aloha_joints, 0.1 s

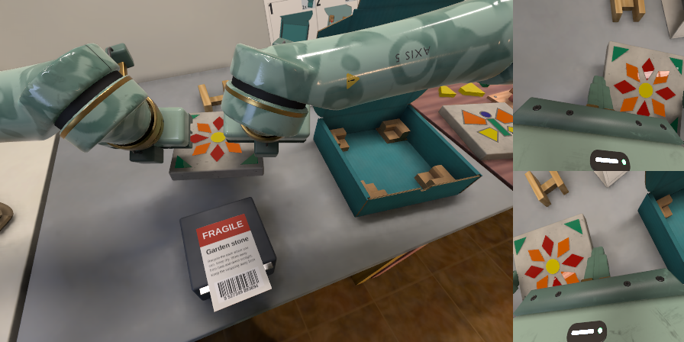R joints 119 16 -98 117 -148 107 69, 519 -14 113, 56 -1 -83, -1 -100 1, 0. L joints 102 43 -80 134 -164 120 46, 510 150 111, 57 2 -82, 2 -100 -1, 0. Torso joints 184. Base. Head 0 52. Camera 214 0 409, 61 0 -79, 0 -100 0
[1.773, 0.746, -1.404, 2.339, -2.862, 2.099, 0.811, 0.00, 2.080, 0.271, -1.707, 2.036, -2.586, 1.866, 1.210, 0.00, 0.184, 0.000, 0.000, 0.000, 0.002, 0.908]

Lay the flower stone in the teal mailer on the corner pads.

[1.759, 0.733, -1.382, 2.342, -2.851, 2.071, 0.817, 0.00, 2.071, 0.264, -1.689, 2.040, -2.598, 1.842, 1.222, 0.00, 0.185, -0.001, -0.005, 0.003, 0.001, 0.908]
